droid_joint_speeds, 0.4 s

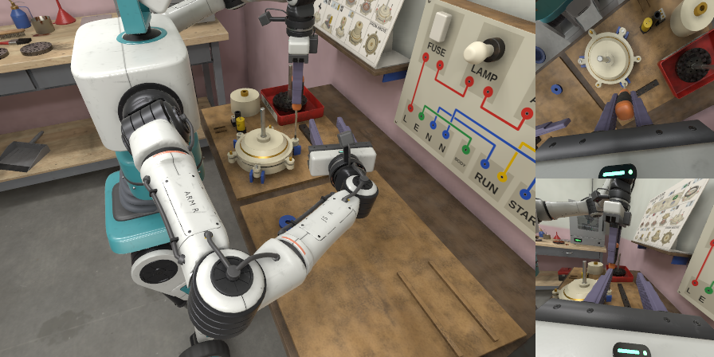R joints 19 81 -33 113 -9 45 -100, 426 -175 208, 28 96 -6, 96 -28 1, 56. L joints 106 10 -85 86 106 -99 -127, 425 -11 204, 0 0 -100, 43 90 0, 29. Torso joints 361. Base. Camera 68 -761 649, 25 70 -67, 94 -35 -2

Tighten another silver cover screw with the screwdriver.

[0.00, 0.00, 0.00, 0.00, 0.00, 0.00, -0.01, 0.57, 0.12, 0.00, -0.12, -0.01, 0.11, 0.09, 1.43, 1.00, 0.003, 0.000, 0.000, 0.000]
